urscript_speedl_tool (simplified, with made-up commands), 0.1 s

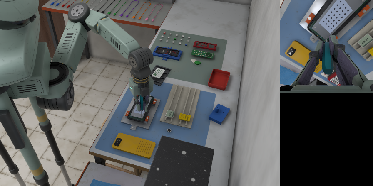R -1 824 792, 0 100 0, 92 0 39, 12. Base. Camera 926, -1 69 73, 100 1 0

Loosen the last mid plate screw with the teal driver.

speedl(in_tool([0.000, 0.001, -0.014, -0.02, 0.08, 1.58]), a=5)
rq_move(254)
set_base([0.000, 0.000, 0.00])
